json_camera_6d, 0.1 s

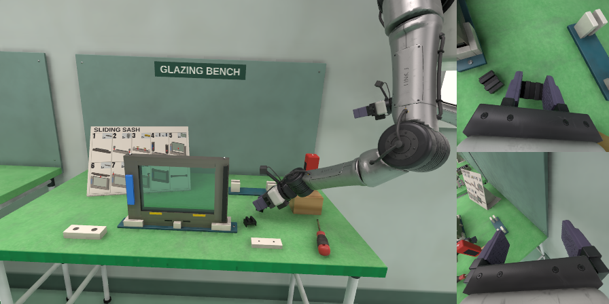R 575 -174 1056, -77 16 61, 59 -19 79, 94. L 117 185 872, -68 50 54, 51 -21 83, 36. Base. Camera 455, 4 -96 -26
{"right": {"position": [0.575, -0.174, 1.056], "rotation": [-0.241, -0.969, -0.057, 0.586, -0.192, 0.787], "gripper": 0.094}, "left": {"position": [0.117, 0.185, 0.872], "rotation": [-0.528, -0.841, 0.118, 0.514, -0.206, 0.832], "gripper": 0.036}, "base": [0.000, 0.000, 0.000]}

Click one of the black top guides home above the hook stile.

{"right": {"position": [0.575, -0.174, 1.056], "rotation": [-0.241, -0.969, -0.057, 0.587, -0.193, 0.787], "gripper": 0.094}, "left": {"position": [0.118, 0.182, 0.871], "rotation": [-0.527, -0.842, 0.117, 0.515, -0.207, 0.832], "gripper": 0.027}, "base": [0.000, 0.000, 0.000]}
